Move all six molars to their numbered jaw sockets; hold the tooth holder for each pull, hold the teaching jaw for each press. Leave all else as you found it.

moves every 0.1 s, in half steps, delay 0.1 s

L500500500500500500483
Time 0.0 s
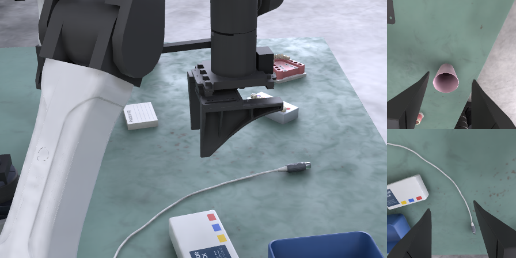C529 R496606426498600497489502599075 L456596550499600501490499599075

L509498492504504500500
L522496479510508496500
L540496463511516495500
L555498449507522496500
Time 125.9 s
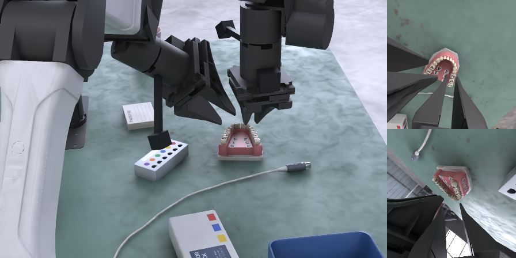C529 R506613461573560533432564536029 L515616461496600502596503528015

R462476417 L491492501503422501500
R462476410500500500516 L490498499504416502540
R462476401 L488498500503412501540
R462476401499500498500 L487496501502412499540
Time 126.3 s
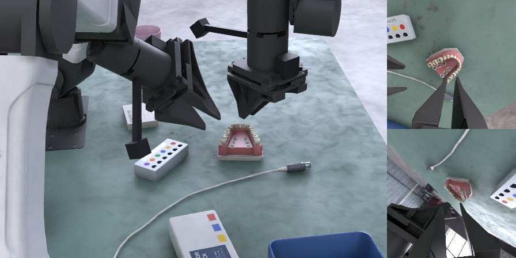C529 R500609447572560535431563536039 L514614461496600501571502570022

R464478405 L488498500502416499532
R467478414499502498500 L488500500499426498500
R472482425497502499500 L493506500499438498500
R479488445 L496510500501454497500
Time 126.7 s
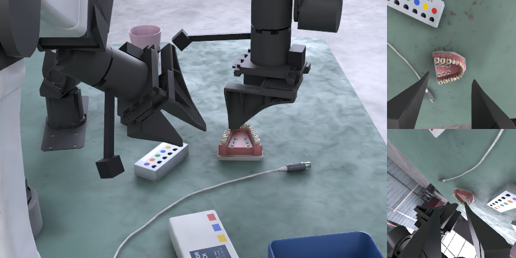C529 R493605429573560534431563535045 L511615461496600501524500597075

R488494465 L498508501501472497500
hold
hold
hold
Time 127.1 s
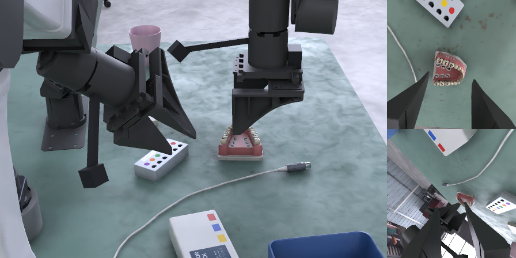C529 R491604423572560534431563535045 L511617461496600500503500600075

L500506500500498500500
L502516499501496502500
L503526501
L501536502
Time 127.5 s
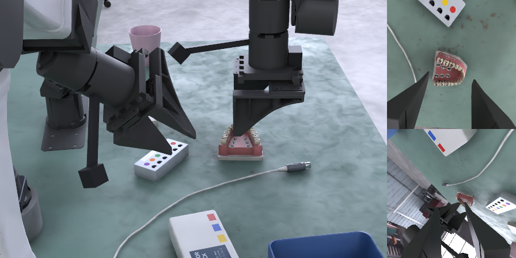C529 R491604423572560534431564535045 L511618460496600501502500600075

L498542501
L498542501
L498534504
L498526504
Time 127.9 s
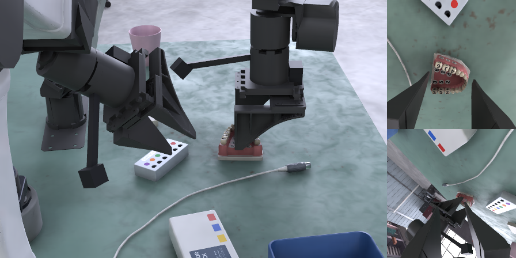C529 R491604423572560534431564535045 L511623460496600501502500600075

hold
hold
L497508502
L497508502501498502460
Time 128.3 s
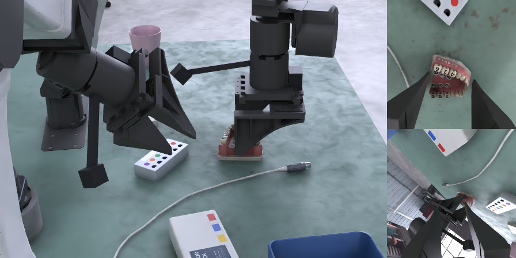C529 R491604423572560534431564535045 L511625460496600500502500600075

L497510502501498502460
L497508502501498502460
L498508504501498502490
L497508502501498502490
L497508502501500502490
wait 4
L500492500500500500500
L502474499499500498500
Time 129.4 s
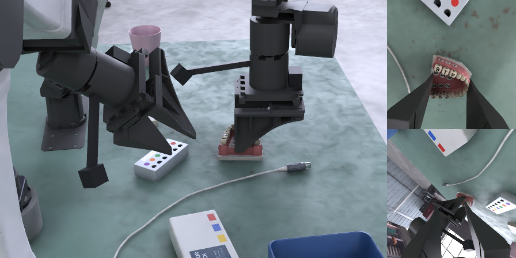C529 R491604423572560534431564535045 L511625460496600500501500600059

L503460501
L508452502
L516452514498498494500
L521458534500494493500
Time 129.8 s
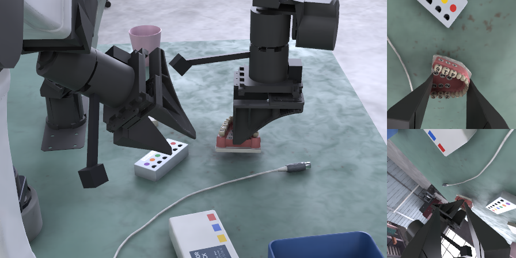C529 R491604423572560534431564535045 L511621461494600501501499600059

L526470557498488494500
L531478575498482494500
L537484593497478495500
L539486603497476495500
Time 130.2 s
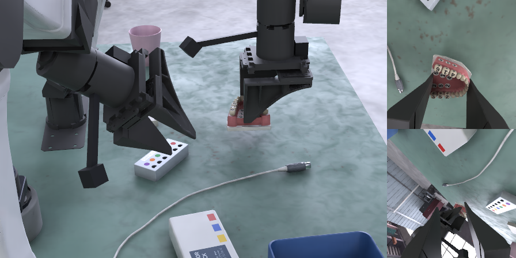C529 R491604423572560534431564535045 L516618472496600500492499600059

L544488614498476497500
L546492622499474498500
L548496626499472498500
L547496627498472497500
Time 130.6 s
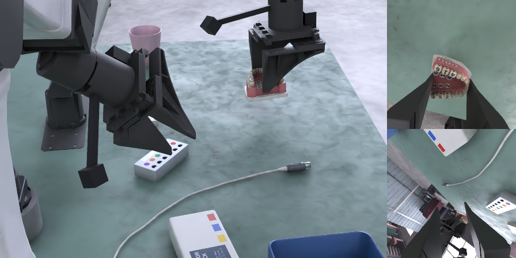C529 R491604423572560534431564535045 L524616495500600500474500597059

L545498621500474496500
L542500615500476496500
L534504604501478497500
L529508591499480498500
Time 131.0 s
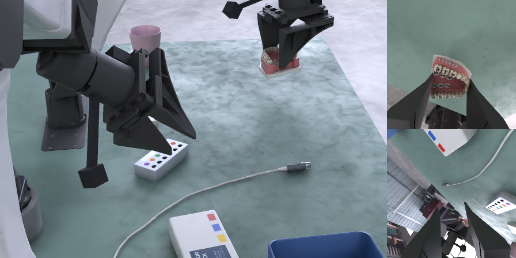C529 R491604423572560534431564535045 L533616518503600501458501591059

L521512574499484498500
L516516556500488500500
L509524532
L504530514498496501500
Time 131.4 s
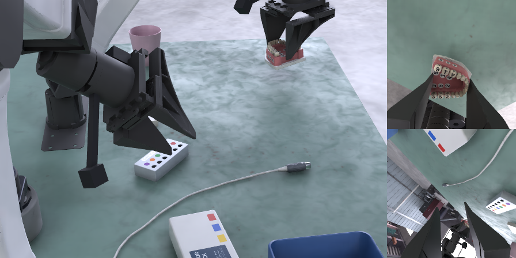C529 R491604423572560534431564535045 L537618531504600501449501586059

L502522503
hold
L498508501
hold
R498496494 L499510498
R497488495502500499500 L501518497499500506500
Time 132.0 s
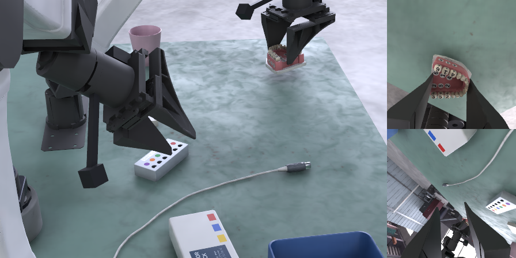C529 R491604423572560534431564535045 L537621532504600501448501585059

R495482496503500501500 L501528497497500507500
R495482492 L500530500496500509500
R494486487 L502524499497500507500
R490486485502500499500 L506518501
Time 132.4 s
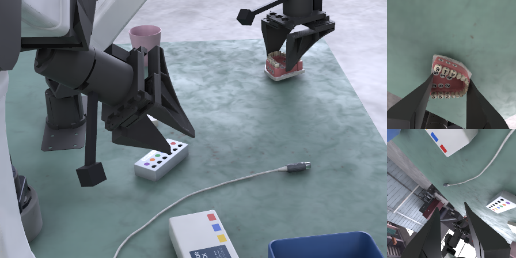C529 R490603421572561533431563535045 L537625531499600499448500586059

R490488480 L504520500500500500512
R490492476 L504514500
R492494472 L502506499
R490494473 L502488499501500497500
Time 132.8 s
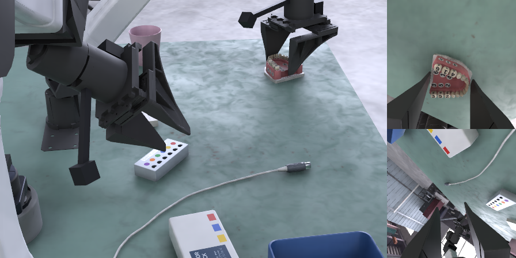C529 R489600419572560534431563535045 L538626531500600499448500586071

R490494473500502500500 L504472500503500493500
R489494471 L503452498505500490500
R490494469 L498438494504498488487
R489494467 L491442478501496490500
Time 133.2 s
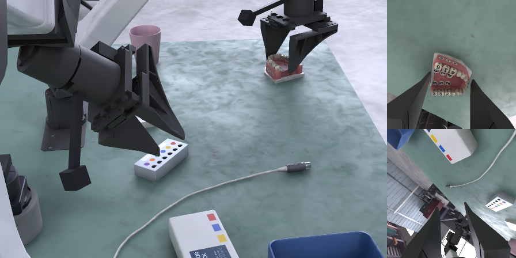C529 R487600415572561534431563535045 L537623531501600500448500586071

R487496468 L482458460498494494500
R487496468 L467476443496492498500
R488496465 L456484431496490500500
R488496465 L447488420497486502500
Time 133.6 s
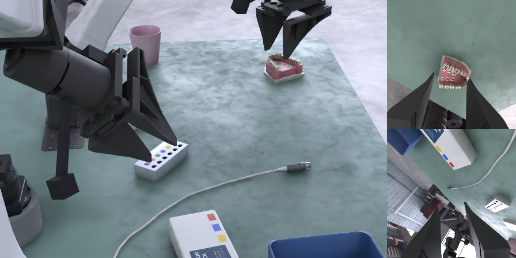C529 R485599409572561534430563535045 L534616525505600500445503584058

R488496465499500498500 L441488410498484501500
R488496465 L433488401498482501500
R488496465 L430490400497482502500
R489498467 L424496394498480504500
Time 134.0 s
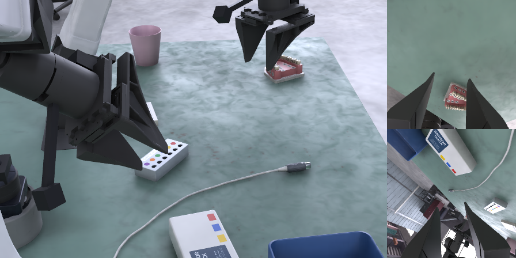C529 R483598404572561534430563535045 L524615511503600499438503579058

R489498467 L418500389499480506500
R490498469 L417500387500480504500
R491498470 L417502391503478505500
R494500471 L418502396503478505500
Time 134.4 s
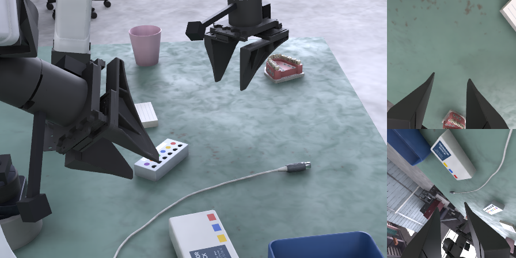C529 R480598398572561534430563535045 L508615487500600497427502569058

R493500474 L418502400504480507500
R492500476 L424502409506482506500
R493502478 L426504416506482506500
R496504479 L437506426505484504500
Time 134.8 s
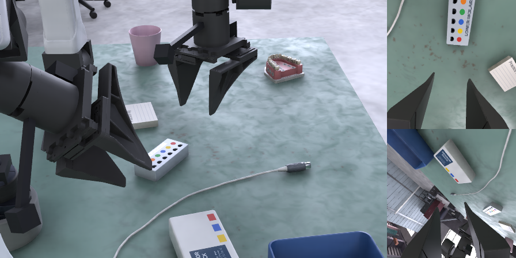C529 R478597394572561534430563535045 L494615467497600499419498559058

R497506481 L447508434506486501500
R498506485 L457512447504488500500
R499508487 L464514461504490500500
L478510481
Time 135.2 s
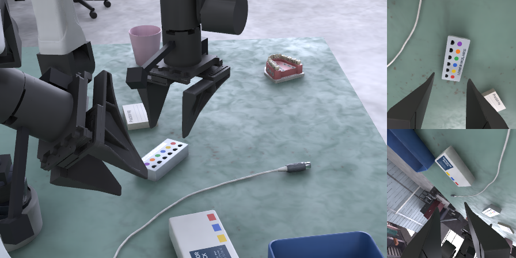C529 R478598391572561534430563535045 L484617453496600500414496551058

L491504494
R500500496501500497500
hold
hold
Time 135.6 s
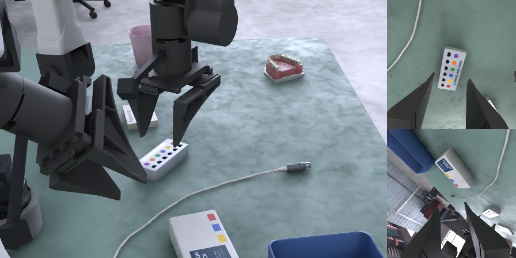C529 R477599391572561534430563535045 L481618450495600501413495549058

R502500496 L498508501500500500500
L496516500498500501500
L496526500
L497532499499502503500
